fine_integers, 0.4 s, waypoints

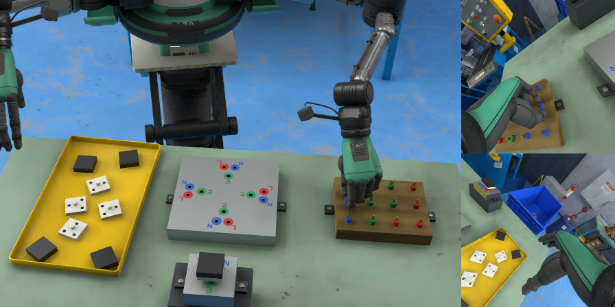R 539 -344 272, 0 0 -100, 100 0 0, 96, tips 15 -12 123, 21 106 124, 4 106 125, -13 107 122, -28 104 102. L 608 290 46, -1 1 -100, -100 2 1, 12, tips 15 -28 124, 15 -65 125, 6 -44 74, -10 -41 66, -21 -39 60. Base. Camera 1456 -86 997, -73 11 -68, 15 99 0
53873,-34384,27245,-22214,-22211,4,9600,1496,-1204,12306,2111,10564,12424,395,10632,12533,-1254,10668,12163,-2815,10435,10223,60779,29001,4565,21999,-22418,-158,1153,1497,-2797,12410,1542,-6501,12526,648,-4400,7442,-964,-4057,6607,-2124,-3899,5972,0,0,0

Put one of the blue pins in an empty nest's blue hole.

53836,-34478,27280,-22222,-22207,2,9600,1492,-1200,12307,2112,10562,12425,393,10631,12533,-1256,10666,12164,-2816,10434,10224,60810,28984,4526,22032,-22457,-60,242,1506,-3457,12413,1633,-5712,12559,624,-4400,7519,-982,-4030,6617,-2062,-3896,5988,-46,0,2
